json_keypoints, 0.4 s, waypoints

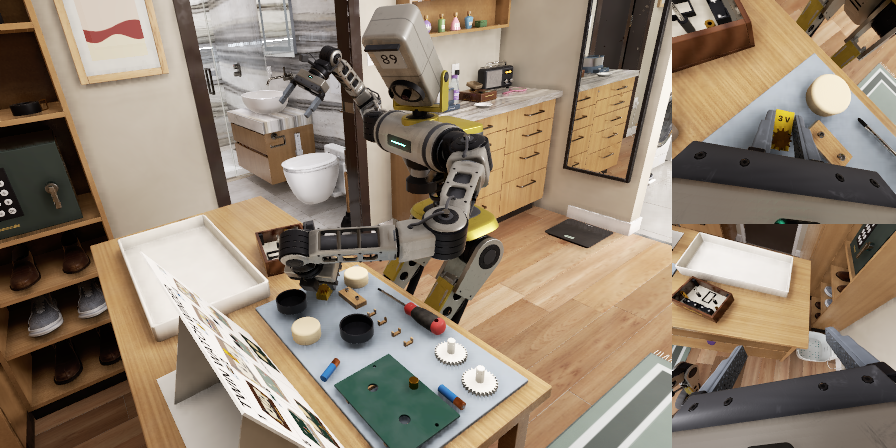R 266 -391 1155, 73 7 -68, 38 -86 33, 110. L 452 206 851, -43 -43 -80, -70 71 0, 25. Base. Camera 751 995 1408, -36 -83 -43, -90 43 -8
{"right": {"points": [178.0, -399.6, 1236.3, 241.3, -335.3, 1133.9, 291.0, -447.6, 1176.6]}, "left": {"points": [503.7, 257.3, 946.9, 436.6, 221.8, 851.3, 468.2, 190.0, 851.4]}, "base": [0.0, 0.0, 0.000]}

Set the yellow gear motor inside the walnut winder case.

{"left": {"points": [503.5, 256.8, 973.8, 445.5, 212.0, 878.2, 459.8, 198.0, 878.3]}}
